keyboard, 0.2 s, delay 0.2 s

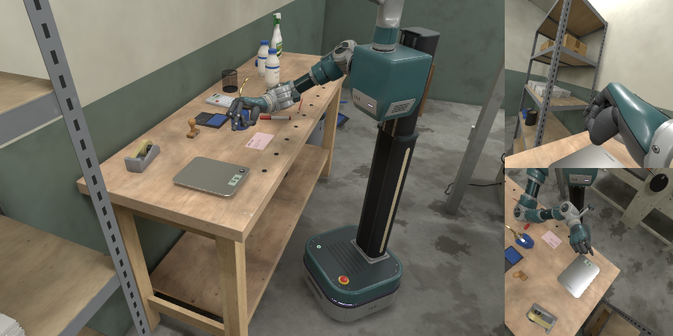R -59 487 943, -47 56 -69, -68 -72 -12, 0, tips 21 44 81, 17 48 124, 6 44 75, -10 41 66, -22 38 60. Camera 1571, -1 56 83, 100 1 0

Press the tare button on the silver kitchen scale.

> d5 f35 w9 i12 q5 j7
